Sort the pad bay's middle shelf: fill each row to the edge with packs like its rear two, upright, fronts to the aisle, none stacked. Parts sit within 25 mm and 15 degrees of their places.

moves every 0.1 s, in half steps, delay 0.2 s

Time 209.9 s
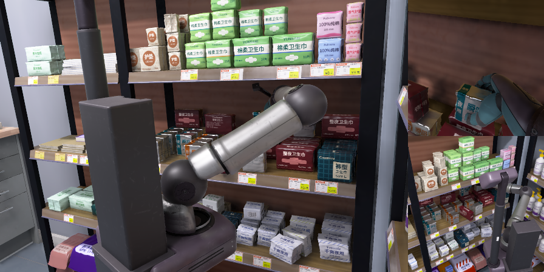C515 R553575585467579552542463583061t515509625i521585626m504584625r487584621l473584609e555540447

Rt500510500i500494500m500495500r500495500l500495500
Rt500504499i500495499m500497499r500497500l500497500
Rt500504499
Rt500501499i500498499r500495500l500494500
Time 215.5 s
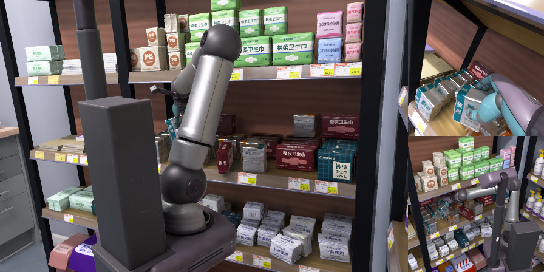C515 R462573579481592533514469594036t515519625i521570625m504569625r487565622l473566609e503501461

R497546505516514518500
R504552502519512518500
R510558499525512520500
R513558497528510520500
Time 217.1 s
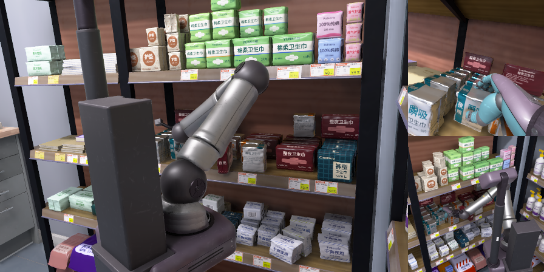C515 R463596585470575559537452580058t515510625i521583626m504583626r487581622l472586610e528525483

Rr500502500
hold
Rl499500500
hold
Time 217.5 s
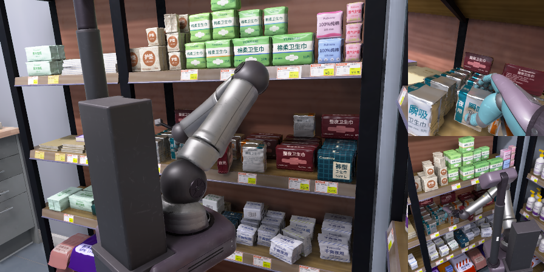C515 R463596585470575559537452580063t515507625i521586625m504586625r487586622l473591609e528525483

Rl500499500
Rl500498500
hold
hold
R500486497
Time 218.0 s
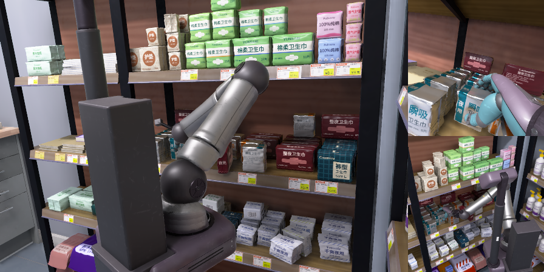C515 R463596585470575559537452580063t515507625i521586625m504586625r488586622l472588609e528525483

R500476497
R500464497
R500462497t500498500i500502500m500503500r500502500l501500501
R501464489500504497500
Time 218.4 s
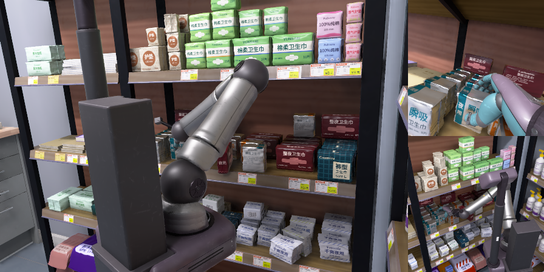C515 R463593584470575559537452580063t515507625i521586625m504586625r488586622l472588609e527523481

R501470480499510496500m500502500
R503480461498520491500l500502499
R504486446495528485500
R509492434491536481500
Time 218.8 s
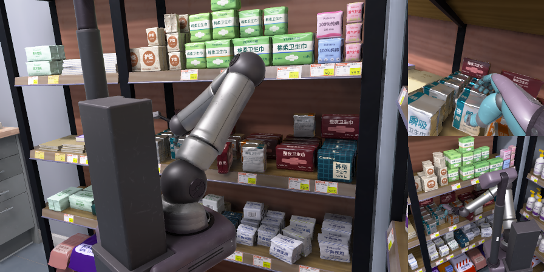C515 R464588582474576560540452578067t515506625i521588625m504588625r488588622l473588609e523517477

R515494429486540481500l500500501
R524494427480540480500l500498501
R533492432476538481500l500499500
R541492438469532482500l499501500
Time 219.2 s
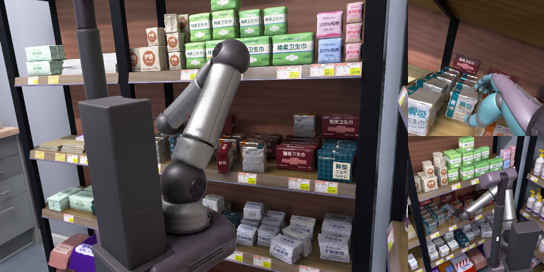C515 R467587571495581558551452572067t515506625i521588625m504588625r488588622l473590609e511508472

R551490446463528485500l499503499
R563488454457522484500
R573488458456516485500
R582488463454510484500
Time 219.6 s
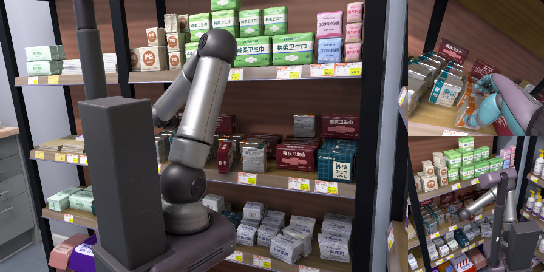C515 R475587561512591540559461571067t515506625i521588625m504588625r488588622l473589609e504503463

R590488467455506481500e508494464
R597490469455502478500e516498473
R601490471458500476500e518502481
R604492471461496473500e518502487
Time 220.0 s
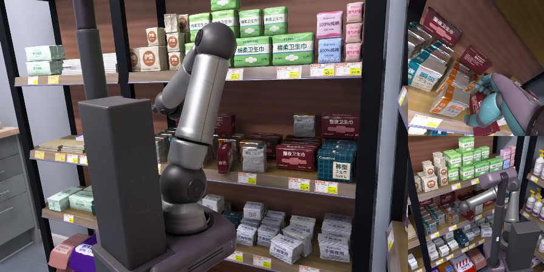C515 R490585554523596514559475576067t515506625i521588625m504588625r488588622l473588609e505501456

R604494471461496470500e515504490
R603496469464494468500e512502492
R600500466466492463500e509502495
R596502464470492462500
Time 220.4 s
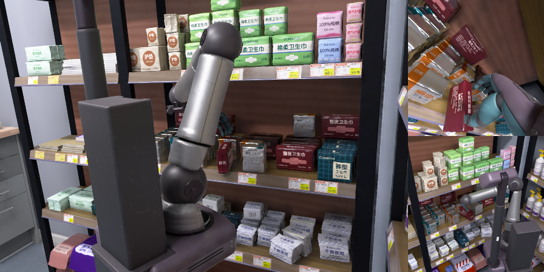C515 R508584549538592493554484582067t515506625i521588625m504588625r488588622l473588609e507501454

R595504463472492461500
R585504464476492463500
R575504467480492467500
R556506473485494473500
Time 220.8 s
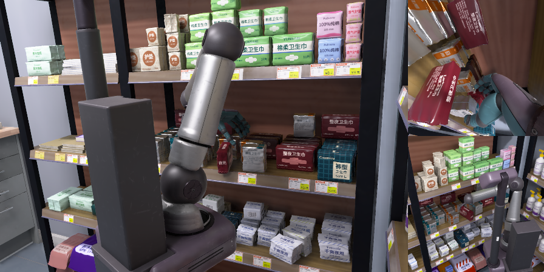C515 R525584542557579480547488587067t515506625i521588625m504588625r488588622l473588609e508501453

R540506479489494481500
R522504486
R512500492498498494500
hold
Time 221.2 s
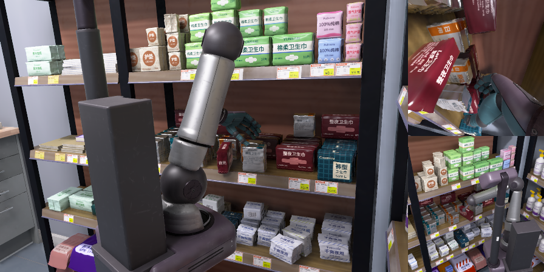C515 R533585538568570476543490590067t515506625i521588625m504588625r488588622l473588609e507501453

R500498497
hold
hold
R497508497
R497516497500502500500e517510514
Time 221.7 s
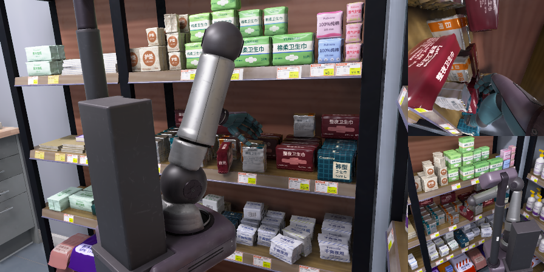C515 R534585538568569476542489590067t515506625i521588625m504588625r488588622l473588609e507501453

R497528497e525514520
R500534497
R500536497
R500534497t500504499i500495500m500495500r500495500l500498500
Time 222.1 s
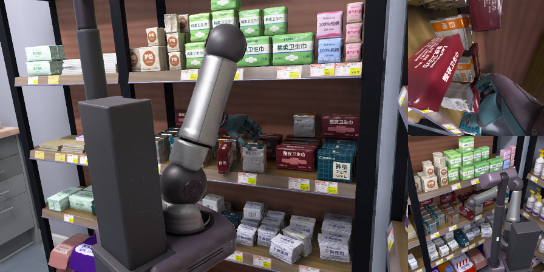C515 R534589538568569476543489590067t515506625i521588625m504588625r488588622l473588609e511503456

R499530498
R500524497t500504500m500495500r500495500l499499499
R500516497t500504500i500497500m500499500l499501499
Rt500508500i500495500m500498500r500495500l499499498
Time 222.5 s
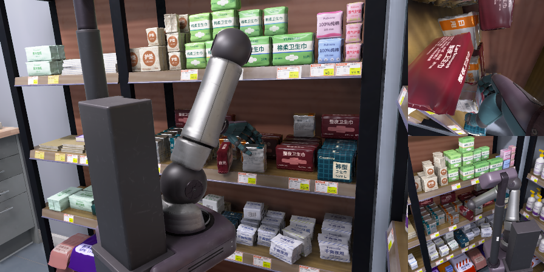C515 R534595538568569475543489590059t515509624i521583625m504584625r488584622l474583611e514505460

Rt500502500i500498500m500499500r500494500l499497498
R499498496t500505500i500495500m500494500l499502498
Rt500509500i500495500m500488500r500495500l499492499
Rr500495500l500495500
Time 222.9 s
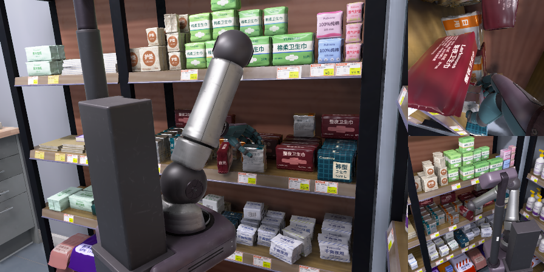C515 R534596538568569475543489590051t515514624i521579625m504581625r488578622l473581609e514506460

Rt500504500i500496500m500495500r500495500l500495500
Rt500504500i500495500m500496500r500495500l500497500
hold
Ri500496500
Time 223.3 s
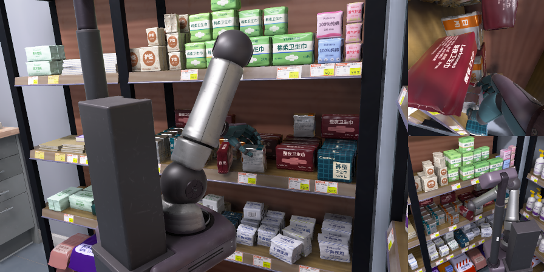C515 R534596538568569475543489590040t515519625i521574625m504574626r488573622l473575609e514505460

Rt500505499i500498500r500495500l500495500
Rt500510498i500496499m500497499r500495500l500495500
Rt500514498i500494499m500496499
R500498497t500513498
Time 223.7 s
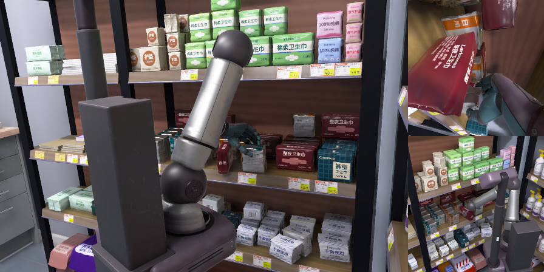C515 R534596538568569475543489590037t516520624i521572625m504572626r487569622l473570609e514505460

R500490497i500494499m500496499r500497499l500499500
R500482497t500510498i500494499m500495499r500496499l500498500
R500470497t500508498i500495499
R500462497t499506499i500497500m501497500r500496500l500498500
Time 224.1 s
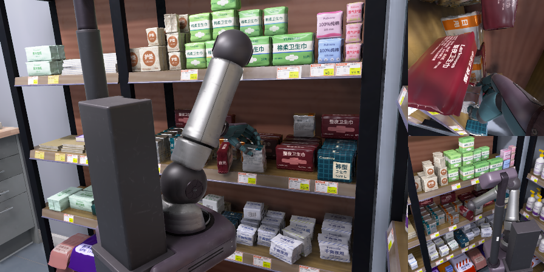C515 R534595538568569475543489590030t516525624i521569625m504570625r487567622l473568609e513505460

R499462498t499505499
R500468497t499503500i500498500l500499500
R500478497l500499500
Rt499503499r500497499
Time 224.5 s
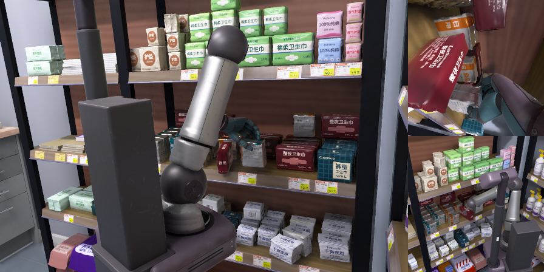C515 R534589538568569475543489590031t516523624i521569625m504569626r487565622l473566609e510503456

Rl500499500
Rt499504499i500499500l500499500
hold
hold
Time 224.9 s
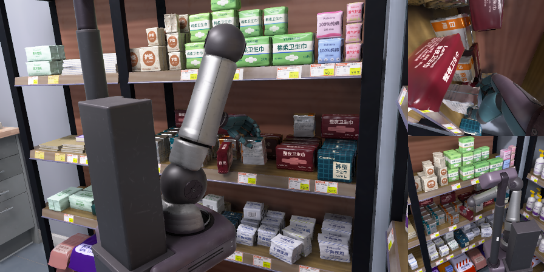C515 R534588538568569475543489590033t516521625i521569625m504569626r487564622l473565609e509502455

R498494501495494504500e506500492
R497490505487488506500
R496486511477476510500
R495484515468468512500t499504500
R492480518464460510500
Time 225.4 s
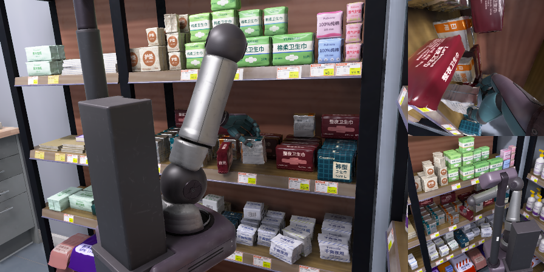C515 R533587539568569475538497593033t516521625i521569625m504569626r487564622l473565609e510502453

R489478518463454509500
R486476517464450507500e521506479
R483472514466448503500e524508479
R479468510473446499500e520506472
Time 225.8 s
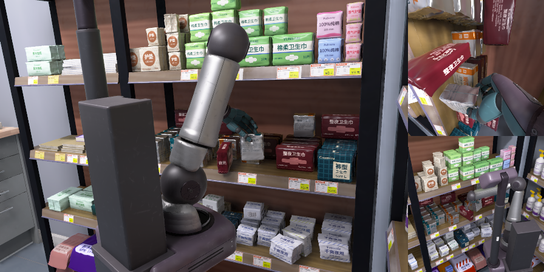C515 R532584543569568477513519597033t516521625i521569625m504569626r487564622l473565609e511502450

R477464504479442497500e516502460
R472460498485440495500e515502447
R469458495490438495500e526508441
R464456492499438496500e542518435
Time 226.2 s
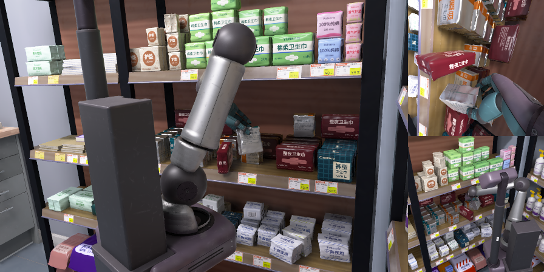C515 R528578545575565492482533593033t516521625i521569625m504569626r487564622l473565609e515503444

R461456489503438497500e560532432
R455458488507440499500e576546435
R450460488511440501500
R443464489514440504500
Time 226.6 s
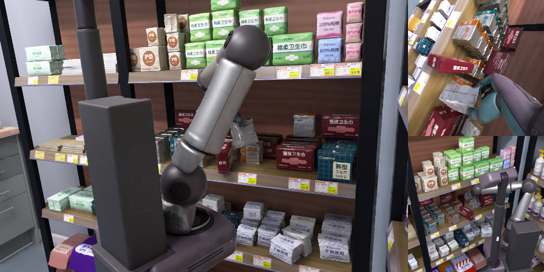C515 R521571545574564519451533580033t516521625i521569625m504569626r487564622l473565609e523507432

R437468488515440505500
R430476492517440507500
R421482494515440508500
R414488498513440509500
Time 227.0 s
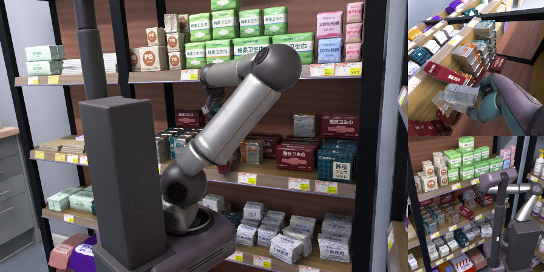C515 R511566545561563549425526561033t516521625i521569625m504569626r487564622l473565609e538519425

R408494500515440511500
R405500503513440512500
R400504504513440515500
R397508507512440516500
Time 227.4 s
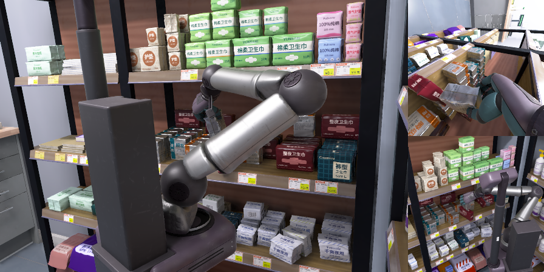C515 R493564547532560573405516528033t516521625i521569625m504569626r487564622l473565609e551534430

R397514510512440516500e549610603
R397518512509440516500e538614615
R402524516507440515500e522616624
R408528519503440513500e508618628
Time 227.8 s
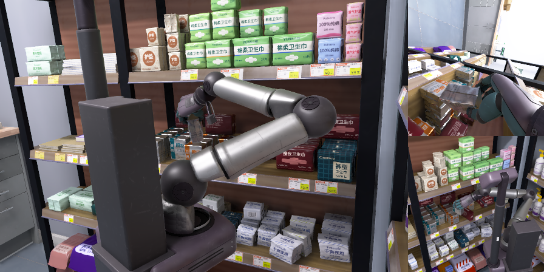C515 R476566549503557582400507499033t516521625i521569625m504568626r487564622l473565609e560551446

R416532522502440511500e490622633
R430536529498440510500e475616630
R444540533494438505500
R459542535493438501500
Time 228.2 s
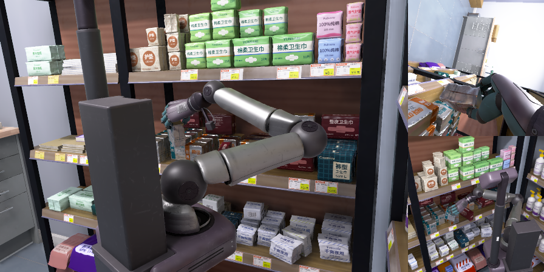C515 R461571553470555578407500464033t516521625i521569626m504568626r487564622l473565609e560571468

R472542538493438495500
R484544540492440491500
R493544543493440485500
R502546546493442482500
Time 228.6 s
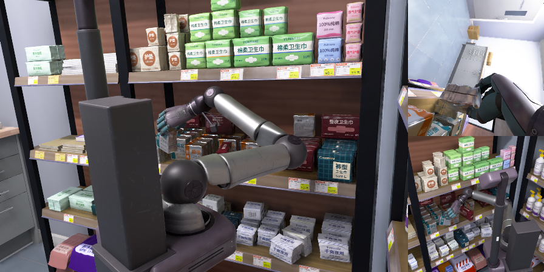C515 R454579559446559560425499434033t516521625i521569626m504568626r487564622l473565609e552582486

R507544544497446481500e423490585
R511542538498454483500
R512536532500464484500
R511532525499476490500
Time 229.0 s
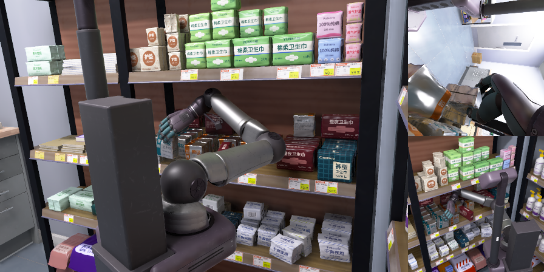C515 R455587567436566539450502413033t516521625i521569626m504568626r487564622l473565609e540581501

R510528518
R508524512500496497500
R507518508i500499500
R503510503t499501500i500503500m500502500r500503500l499505501
